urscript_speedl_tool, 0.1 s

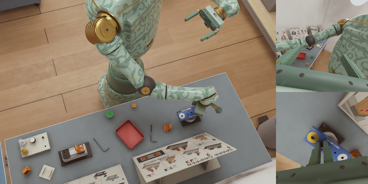R 383 1322 471, 1 100 0, -34 0 -94, 9. L 314 989 743, -83 7 -56, -56 -9 82, 110. Base. Camera 2288, 5 92 39, 100 -5 0

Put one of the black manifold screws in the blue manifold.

speedl(in_tool([0.000, 0.000, 0.004, 0.00, 0.00, 0.00]), a=5) # right
rq_move(255) # right
speedl(in_tool([0.000, 0.000, 0.000, 0.00, 0.00, 0.00]), a=5) # left
rq_move(0) # left
set_base([0.000, 0.000, 0.00])
